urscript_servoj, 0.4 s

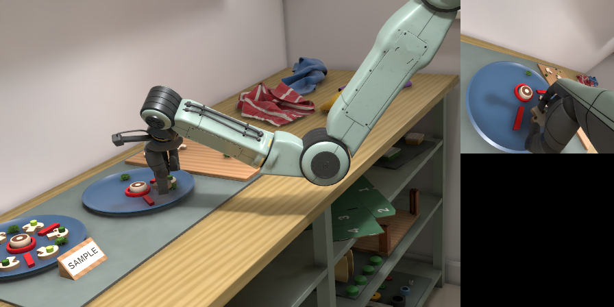R joints -29 30 89 -39 -105 61, 664 184 39, 2 -3 -100, 67 -74 3, 18, tips 23 29 129, 23 81 131, 8 52 81, -13 50 72. Torso joints 603. Base. Camera -275 1278 627, 53 -78 -34, -84 -53 -10
servoj([-0.5052, 0.5189, 1.5557, -0.6831, -1.8266, 1.0719])
rq_move(214)
set_thumb([0.023, 0.029, 0.129])
set_index([0.023, 0.081, 0.131])
set_middle([0.008, 0.052, 0.081])
set_ring([-0.013, 0.050, 0.072])
set_torso([0.603])
set_base([0.000, 0.000, 0.0000])

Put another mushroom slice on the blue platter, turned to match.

servoj([-0.5075, 0.5078, 1.5049, -0.6697, -1.7935, 1.1318])
rq_move(219)
set_thumb([0.023, 0.030, 0.128])
set_index([0.023, 0.078, 0.130])
set_ring([-0.013, 0.049, 0.073])
set_base([0.000, 0.000, -0.0005])
